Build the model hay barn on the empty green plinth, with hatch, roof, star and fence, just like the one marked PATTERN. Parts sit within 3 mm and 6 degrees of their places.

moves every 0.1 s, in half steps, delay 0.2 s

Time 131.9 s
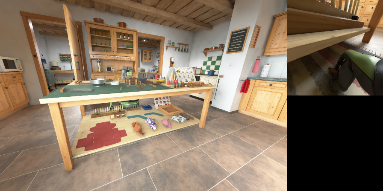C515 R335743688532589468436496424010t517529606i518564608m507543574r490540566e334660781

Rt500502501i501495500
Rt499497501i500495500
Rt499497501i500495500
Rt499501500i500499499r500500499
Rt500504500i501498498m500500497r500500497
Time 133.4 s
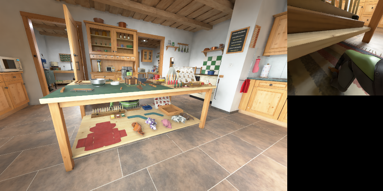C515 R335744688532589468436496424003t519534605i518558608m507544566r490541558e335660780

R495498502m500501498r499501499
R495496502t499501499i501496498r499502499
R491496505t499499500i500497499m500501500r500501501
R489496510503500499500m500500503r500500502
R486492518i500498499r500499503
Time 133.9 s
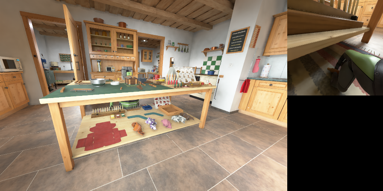C515 R334743689532589469436496424003t518534605i518558608m507545563r489543556e333659781

R480486526503498499500m500499503r500499503
R475482537505498498500t501502499i501497499
R473480545508498497500
R478482545508498497500
R484488535508498497500
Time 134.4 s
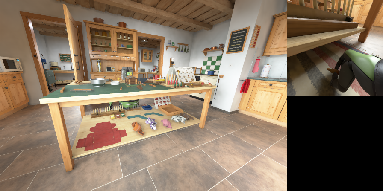C515 R329738699534590472436500423003t518533606i519558608m507544567r490542560e322651788

R491494520
hold
hold
R500504491502500501500
hold
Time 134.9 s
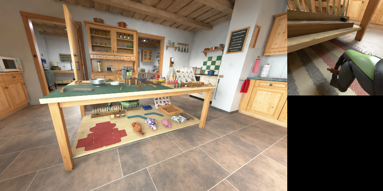C515 R327736706535590476437504423003t518533606i519558608m507544567r490542560e317644790

hold
hold
hold
R500506489
R501506487
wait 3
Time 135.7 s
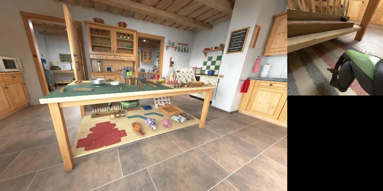C515 R327736705535591476437504423003t518533606i519558608m507544567r490542560e317645790

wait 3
B500500496
B500500484
B500500466
R497504492 B500500449
B500500438
B500500433
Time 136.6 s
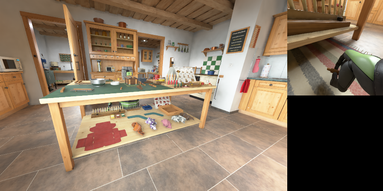C515 R319736711533591474432503427003t518533606i519558608m507544567r490542560e313645799

R496506489 B500500433
B500500439
B500500452
R498504490 B501500470
R499504488 B501500489
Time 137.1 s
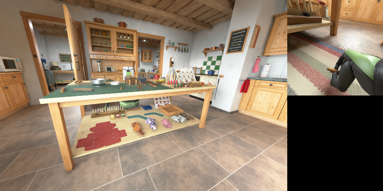C515 R295736735527591467418504443003t518533606i519558608m507544567r490542560e308644819

R499504488500500500500
hold
hold
hold
hold
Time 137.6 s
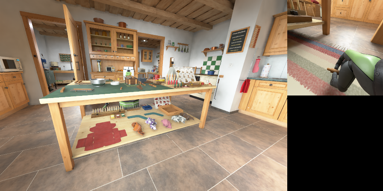C515 R290736741525590466415504448003t518533606i519558608m507544567r490542560e308645825

R489498480499502502500 B500500500
R483490470497504501500
R478476462497506503500
R474462460497510503500
R471444452497512503500
